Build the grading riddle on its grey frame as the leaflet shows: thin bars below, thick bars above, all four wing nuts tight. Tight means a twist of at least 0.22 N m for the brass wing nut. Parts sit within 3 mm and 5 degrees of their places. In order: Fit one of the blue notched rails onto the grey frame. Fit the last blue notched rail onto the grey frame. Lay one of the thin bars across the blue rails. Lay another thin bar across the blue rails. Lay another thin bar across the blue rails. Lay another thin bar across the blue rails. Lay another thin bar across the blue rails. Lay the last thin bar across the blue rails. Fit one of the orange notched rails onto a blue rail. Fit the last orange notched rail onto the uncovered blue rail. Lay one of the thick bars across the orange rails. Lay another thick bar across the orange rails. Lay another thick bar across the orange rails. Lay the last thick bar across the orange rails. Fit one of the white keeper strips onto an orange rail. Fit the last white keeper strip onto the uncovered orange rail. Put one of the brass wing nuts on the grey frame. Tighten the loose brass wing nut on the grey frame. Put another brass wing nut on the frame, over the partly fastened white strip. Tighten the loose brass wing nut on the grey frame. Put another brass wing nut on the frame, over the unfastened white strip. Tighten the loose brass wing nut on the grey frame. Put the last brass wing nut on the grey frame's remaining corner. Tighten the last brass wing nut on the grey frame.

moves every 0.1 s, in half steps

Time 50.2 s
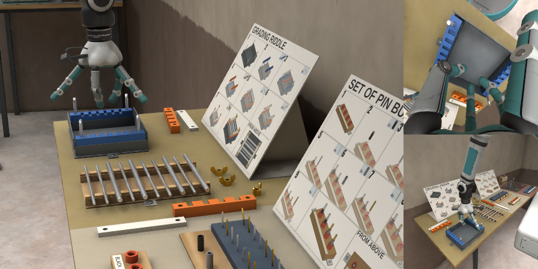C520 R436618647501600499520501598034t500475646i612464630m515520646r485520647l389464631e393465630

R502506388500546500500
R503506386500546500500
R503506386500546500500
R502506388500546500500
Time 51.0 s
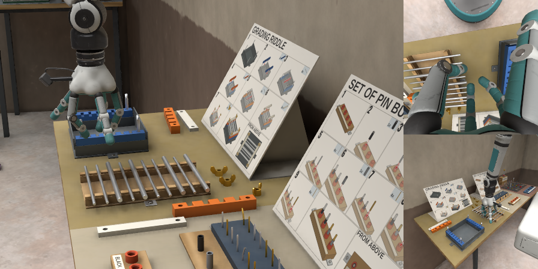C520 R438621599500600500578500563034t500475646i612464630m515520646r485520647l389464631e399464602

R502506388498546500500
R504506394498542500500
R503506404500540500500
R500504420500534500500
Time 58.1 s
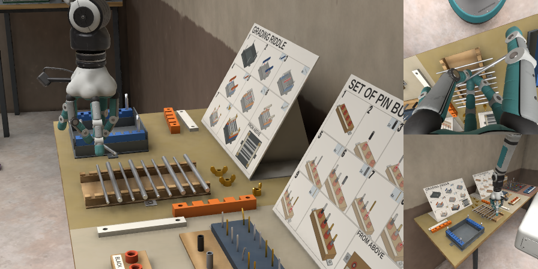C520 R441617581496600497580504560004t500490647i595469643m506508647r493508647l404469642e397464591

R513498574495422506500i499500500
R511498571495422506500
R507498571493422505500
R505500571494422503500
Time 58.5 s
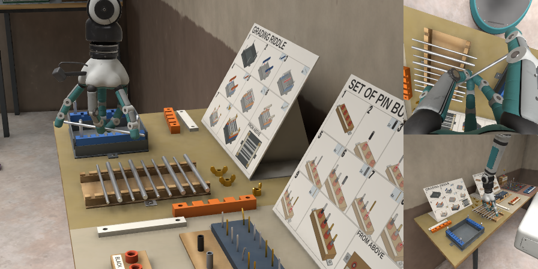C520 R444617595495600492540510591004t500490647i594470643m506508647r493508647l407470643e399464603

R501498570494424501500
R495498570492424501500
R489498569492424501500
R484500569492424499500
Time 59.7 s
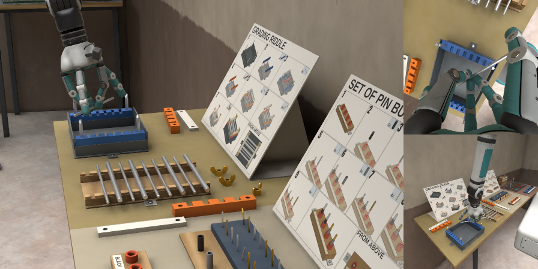C520 R432617638525596488407528526004t500490647i594470643m506508647r493508647l407470643e388460631

R471498535499450494500
R473502536501454494500t500507496m496496497
R477508532500458496500
R479514528500462496500
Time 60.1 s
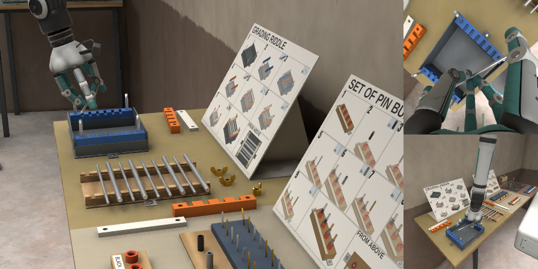C520 R426618646531595497405531493004t500491647i594470643m506508648r493509647l407470643e385460634

R481518526500464496500
R484532517500474498500
R493546505
R498544500
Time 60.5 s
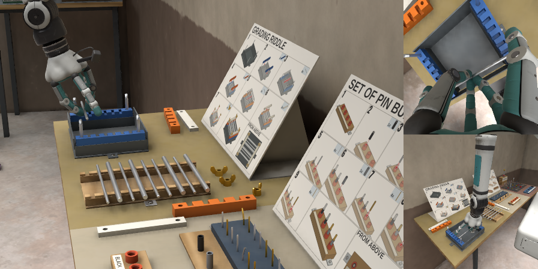C520 R423625651533594502409532476004t500491647i594470643m506508648r493509647l407470643e389465639

R500528498
R498512498
hold
hold
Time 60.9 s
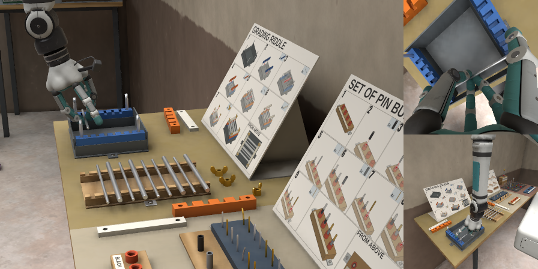C520 R423629651533594502408533476004t500491647i594470643m506508648r493509647l407470643e392469641

hold
hold
R500498496
hold
R500498496r505496497
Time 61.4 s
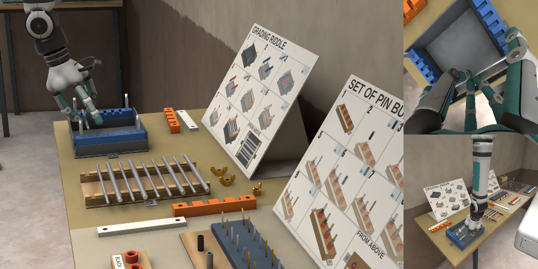C520 R424629651533594502409533476004t500491647i594470643m506508648r493509647l407470643e392469641

hold
hold
R498508496502496500500
R499516494504494500500
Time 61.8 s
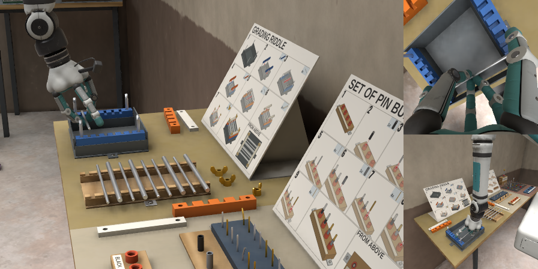C520 R424630650533594504409533475004t500491647i594470643m506509648r494509647l407470643e392470641

R498516496
R498510502r503495497
R496506502502500500500
R496504500504500500500
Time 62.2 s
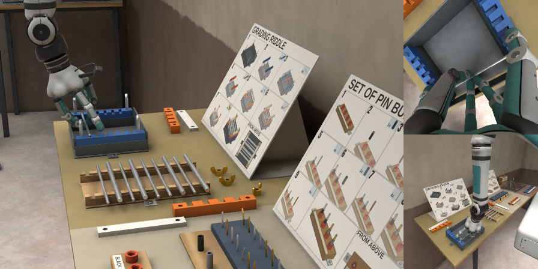C520 R423633651533594505409533474004t500491647i594470643m506509648r493509647l407470643e394472642

R498502498506500503500
R498502498506500503500
R498502496
R498502496502500500500t501506496m495495497r505496497
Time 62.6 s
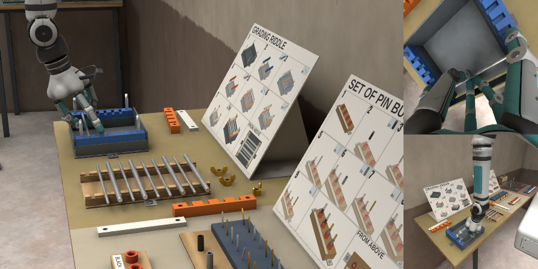C520 R423633651531595508409532476004t500491647i594470643m506508648r493508647l407470643e396473640

R498502498
hold
hold
Rt500505497m497496497r503498498
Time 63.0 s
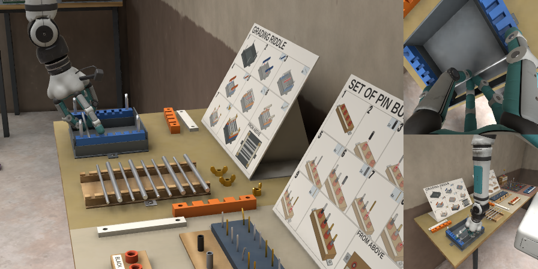C520 R423634651531595509408532476004t500490646i594470643m506508648r493508647l407470643e396473640

Rt500502499m499499499r501499499
Rt500499500m500501500r500501500
Rm500501500r499501500
Rm500501500
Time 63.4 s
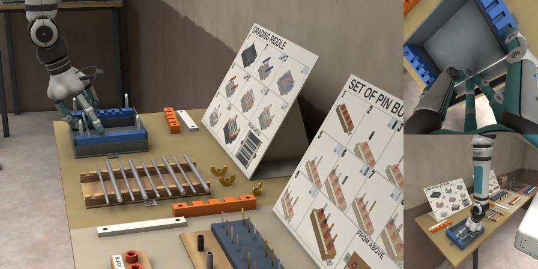C520 R423634651531595509408532476006t500488647i594470643m507509648r493508646l407470643e396473640

Rt500500499m500501500r499502500
Rt500499499m501502500r498503500
Rt500498500m501503500r498504501
R496498498t500499500
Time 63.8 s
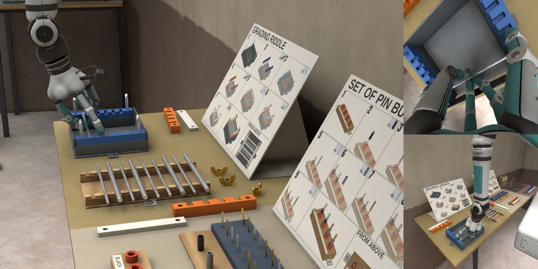C520 R424634651531595509409532476007t500487646i594470643m507509647r493508645l407470643e396473640

R494488495m501504500r497505501
R490474495t500501500m501504501r497505502
R491450493502500500500
R497434494502502500500i505498497m501501500r500501501l494498497
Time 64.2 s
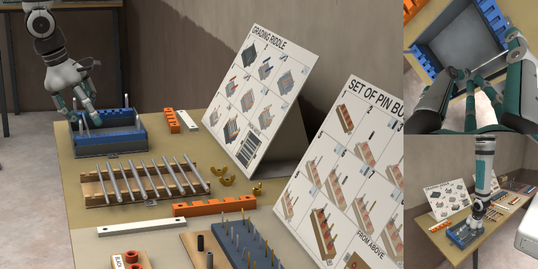C520 R422626650531595509408532476013t500487646i594470643m508513648r490513647l407470643e392468638

R507442485502514500500i511496493m500499499r502498500l489496493
R516462475500526502500i512496492l487496491
R523472472500532504500i511497492m499498499l488496491
R523478472499534506500i509497493l491497493
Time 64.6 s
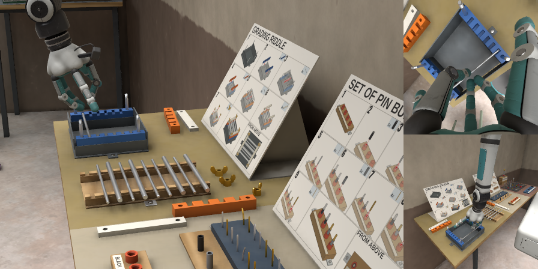C520 R426618646530595504405531494010t500488647i607465634m508511647r492511647l392465633e387460632

R521486470500536504500l494498495
R521496470500536504500i504499497l496499497
R521500470500536504500
R521500470500536504500t500499500
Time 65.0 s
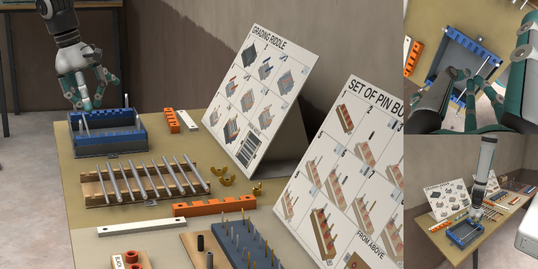C520 R431617640527596496406527519010t500488647i612464630m508511646r492510647l387463629e387459629

R521498466502536504500
R521498466502538504500
R521500466501540506500
R523500466501542506500
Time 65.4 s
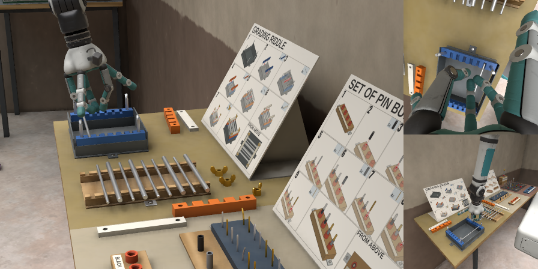C520 R435617633521597490414523545010t500487647i612464630m508511646r492510647l387463629e390460626

R528498456503550506500
R533498449503560506500
R534498441506568505500
R532498437508572505500
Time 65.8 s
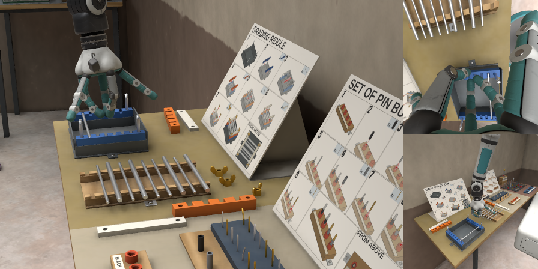C520 R442617622512598486442518579010t500487647i612464630m508511646r492510647l387463629e394462620

R530496433508576505500
R526498432510578505500
R518498431510578503500
R515498431510576501500
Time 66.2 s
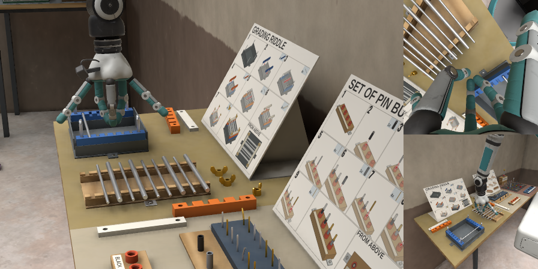C520 R447617608502599490494510599010t500487647i612464630m508511646r492510647l387463629e399464611

R509498430508576501500
R505498428508576499500
R497498427508576497500
R493498429509576495500
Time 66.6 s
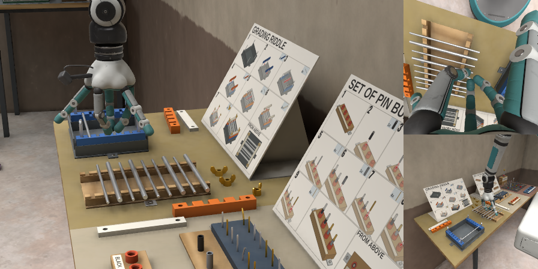C520 R448617593499600497548504587010t500487647i612464630m508511646r492510647l387463629e400465600

R489498429509576495500
R487500428509576493500
R486500430507572493500
R488498437505568492500
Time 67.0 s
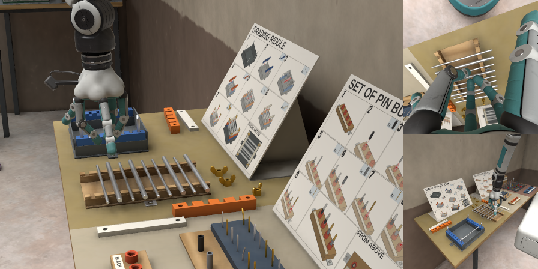C520 R446617580503600502584497555010t500487647i612464630m508511646r492510647l387463629e398465589

R491510449503556494500
R493526463500540496500
R496532480500522498500
R497524494500508498500
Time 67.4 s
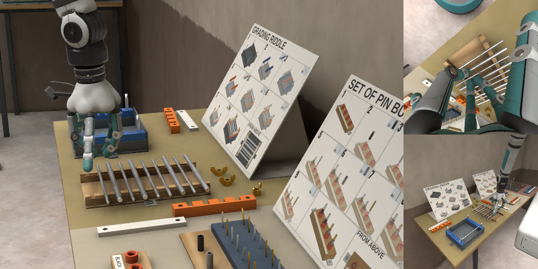C520 R445622571506600502597493525010t500487647i612464630m508511646r492510647l387463629e399467583

R498514500
R496504500
hold
hold
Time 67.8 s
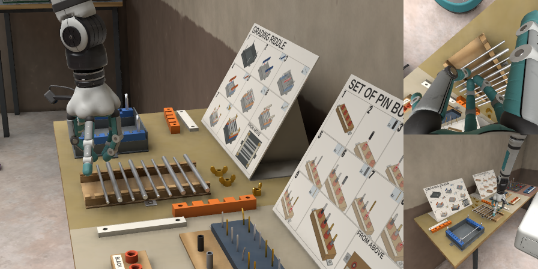C520 R445624571507600502596493525010t500487647i612464630m508511646r492510647l387463629e400469583

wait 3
R498498502
R496498502
R496498502
hold
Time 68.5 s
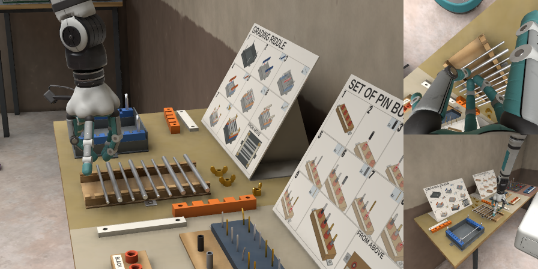C520 R445624572507600502596493525010t500487647i612464630m508511646r492510647l387463629e400468583

hold
R500510500
R500520502500502500500
R500528502
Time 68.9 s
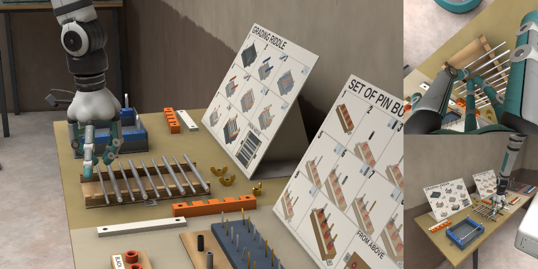C520 R445627572507600502597493525010t500487647i612464630m508511646r492510647l387463629e401470583

R498530502
R498532502
R498532502
R500526502
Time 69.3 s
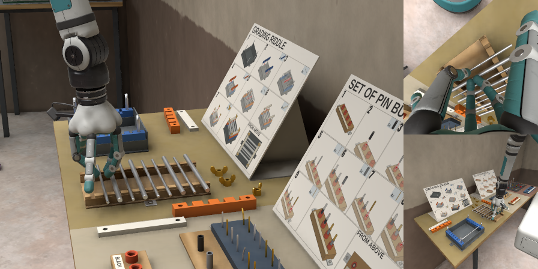C520 R445634572507600502597493524010t500487647i612464630m508511646r492510647l387463629e405476582

R498522502
R498518500
R498514500
R500512500
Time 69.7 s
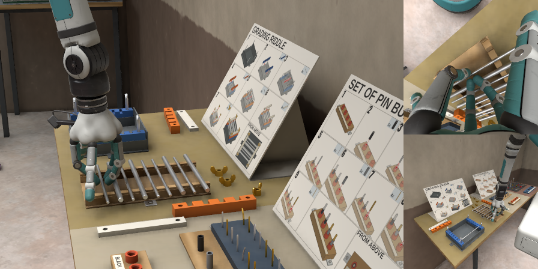C520 R445638572507600502597493525009t500487647i612464630m508510646r492510647l387463629e407479581

R498512500r500501500
hold
Rm500503502
Rm500504502r499504501
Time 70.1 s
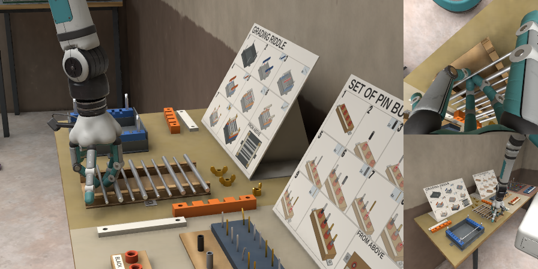C520 R445639572507600502597493525007t500487647i612464630m507508646r493508645l387463629e408480581

Rr499505501
Rt500502500m499502501r501502501
Rt500505500m497498501r502499502
hold
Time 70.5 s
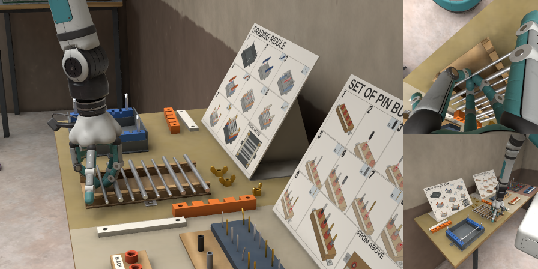C520 R445639572507600502597493525005t500488647i612464630m507507647r493507646l387463629e408480581

Rt500501499m499501500r500502500
Rt500504497i500499500m497499498r502499498l501500501
Rt500506496i496501503m497497497r503498497l505501504
Ri494502505m497498497r503499498l507502506
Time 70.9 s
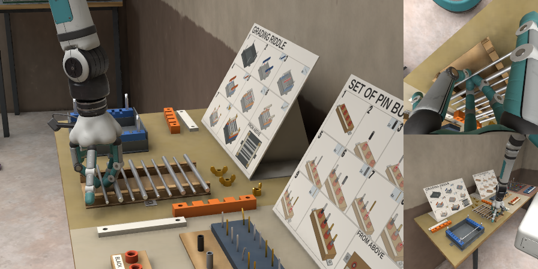C520 R445639572507600502597493525004t500489647i609464632m506507646r493507646l390464632e408480581

Rt500506497i494502505l506502505
R500498500i494502505m497498498r503499499l506502505
R500492500i494502505l506502505
R500482500i494502504l506502504
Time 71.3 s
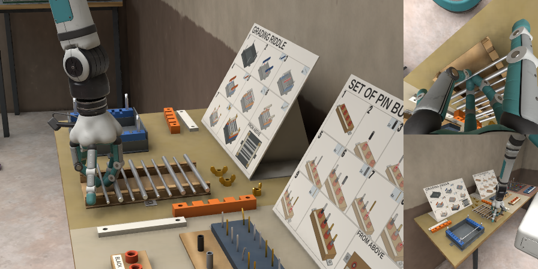C520 R445638572507600502597493524005t500489646i602467638m507508646r493508646l397466638e408480581

R498464500i497501502m496497498r503498498l503501502
R496446502
R497424506i498501501m496495497r503497498l503501502
R494412518500500504500
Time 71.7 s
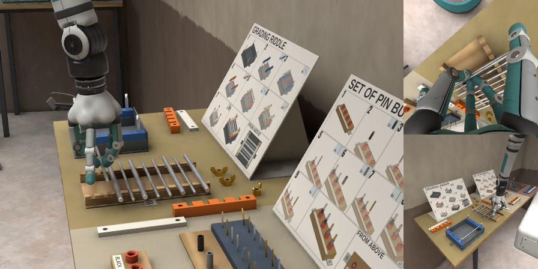C520 R445625573507600502597493524005t500490646i599468640m506508646r493508646l401468640e402471583

R491426549499500508500
R484454583499500514500i497501502
R480480607498500518500
R482494611498498518500
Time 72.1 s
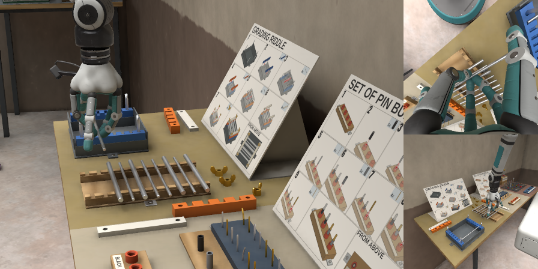C520 R442617588498600500597501524005t500490646i596469642m506508646r493508646l403468641e397463594

R481500613498498518500
R480500611498500518500
R480498611498500518500
R480498611498500518500
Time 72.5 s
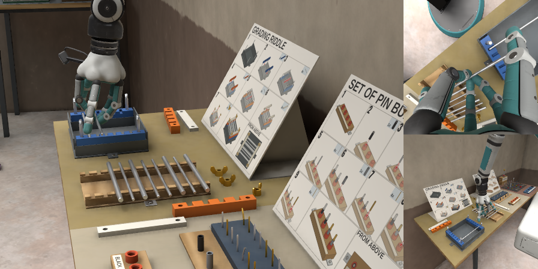C520 R437617615484599498595516525005t500490646i595469643m506508646r493508646l403468641e399465609

R481500613500500518500
R479500613500500520500
R480500611500500520500
R482502609500500518500
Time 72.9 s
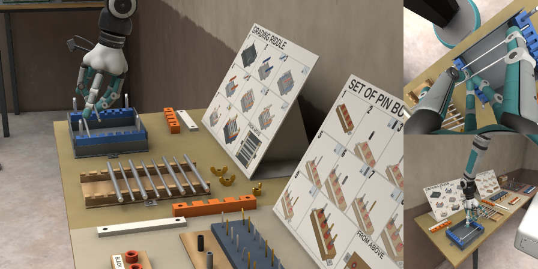C520 R433617639470595496592530524005t500490646i595469643m506508646r493508646l403468641e401469623

R483514599500500516500
R486528583501500514500
R492544547
R497550516
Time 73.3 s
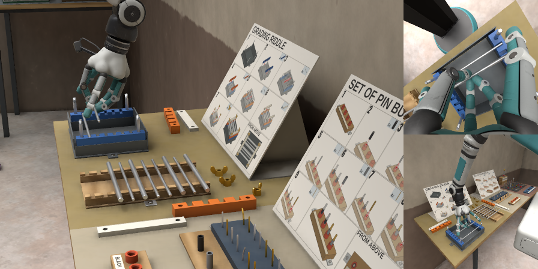C520 R430624654463593495589537524005t500490646i595469643m506508646r493508646l403468641e404478634

R498542498
R500526496t500504498m496494496r504497497
R500512498500500500500
hold
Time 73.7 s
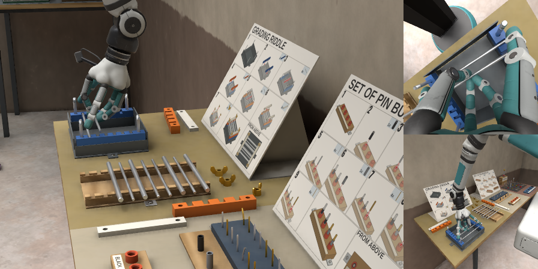C520 R430629654462593495589538524004t500489646i595469643m507507646r494508646l403468641e406483635

R498498498
Rr504498499
hold
Rr503497498
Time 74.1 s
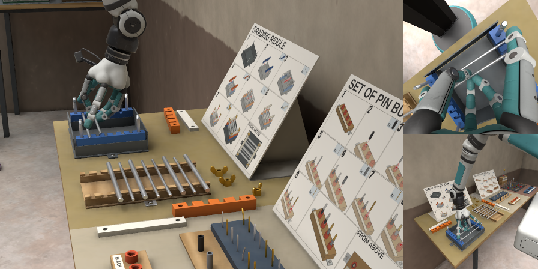C520 R430629654462593495589538524004t500489647i595469643m507507646r494508646l403468641e406483635

hold
hold
R500498496
hold
